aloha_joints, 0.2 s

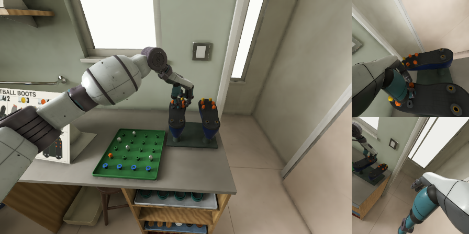R joints 105 82 -17 124 -85 110 -142, 469 -433 469, 0 0 -100, 100 0 0, 119, tips 21 -14 152, 30 130 154, 6 130 155. L joints 107 31 -63 89 82 -71 -9, 824 3 170, 1 -1 -100, -48 88 -1, 9, tips 22 -39 152, 24 -80 154, 9 -56 79. Torso joints 369. Base. Head 3 36. Camera 243 4 514, 81 4 -59, 5 -100 0
[1.873, 0.541, -1.105, 1.545, 1.437, -1.238, -0.159, 0.07, 0.022, -0.039, 0.152, 0.024, -0.080, 0.154, 0.009, -0.056, 0.079, 1.831, 1.434, -0.296, 2.164, -1.475, 1.912, -2.472, 1.00, 0.021, -0.014, 0.152, 0.030, 0.130, 0.154, 0.006, 0.130, 0.155, 0.369, 0.000, 0.000, 0.000, 0.053, 0.628]

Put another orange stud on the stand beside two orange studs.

[1.872, 0.542, -1.106, 1.545, 1.437, -1.237, -0.160, 0.10, 0.022, -0.034, 0.153, 0.024, -0.079, 0.155, 0.009, -0.056, 0.079, 1.831, 1.433, -0.296, 2.164, -1.476, 1.913, -2.472, 1.00, 0.021, -0.014, 0.152, 0.030, 0.130, 0.154, 0.006, 0.130, 0.155, 0.369, 0.000, 0.000, 0.000, 0.053, 0.628]
